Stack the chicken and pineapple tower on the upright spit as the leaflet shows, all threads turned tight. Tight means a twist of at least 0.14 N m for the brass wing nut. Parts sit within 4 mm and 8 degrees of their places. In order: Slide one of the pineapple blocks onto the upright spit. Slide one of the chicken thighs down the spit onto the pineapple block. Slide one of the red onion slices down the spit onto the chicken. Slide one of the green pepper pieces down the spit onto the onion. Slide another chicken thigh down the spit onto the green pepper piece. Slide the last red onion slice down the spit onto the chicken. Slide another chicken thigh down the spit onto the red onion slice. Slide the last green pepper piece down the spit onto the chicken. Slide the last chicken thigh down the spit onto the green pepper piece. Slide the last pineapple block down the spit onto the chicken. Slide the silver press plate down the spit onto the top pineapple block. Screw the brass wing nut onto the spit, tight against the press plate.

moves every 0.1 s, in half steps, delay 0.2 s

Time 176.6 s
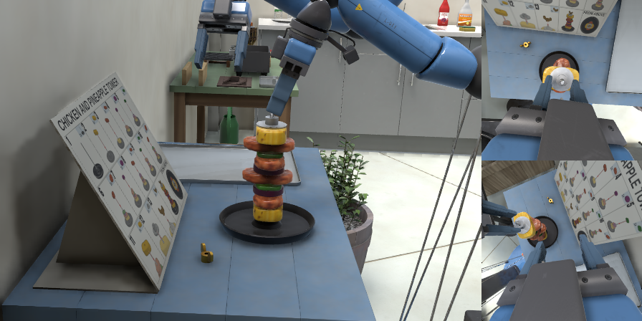C517 R492542556488584447402500522069e571523610 L518556525466594502507500600038e610536520

R509480560498506499500 L493484468500466497500
R506488536 L488490464500464497494
R501496517 L490498463500464497500
R502498504 L490502463500464497500
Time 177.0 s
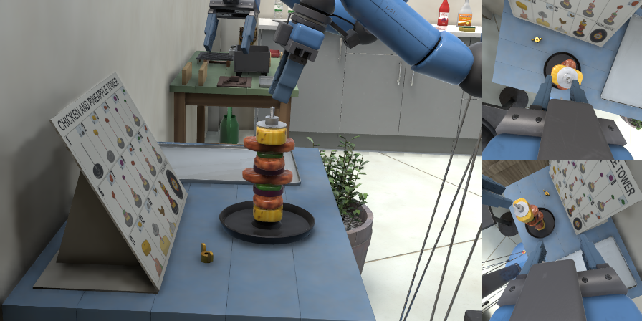C517 R494536572485583446404500527069e573525616 L518551520467594494484500599038e606535520

L490504465503464497500
L490508468503464497500
R500500500 L492510469501464496500
L492512472501466496500
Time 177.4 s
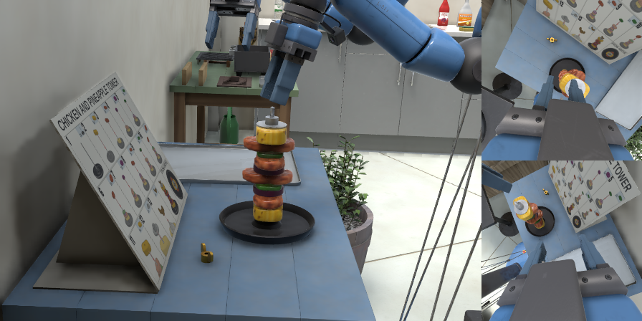C517 R495536573485583446404500526069e573525617 L515552512472595487457499590032e602533518

L493516474504466495500
L494516476504466495500
L497518479504466495500
L497520482504464495500
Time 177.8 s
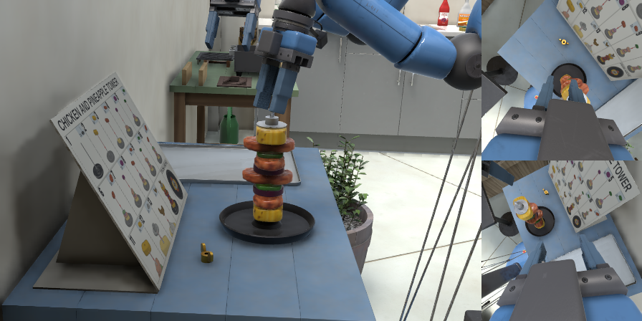C517 R495536573485583446404500526069e573525617 L514555506480596483435500576032e598531517

L499520483505464497500
L500520484507466495500
L500522487507466495500
L501522490507466498500
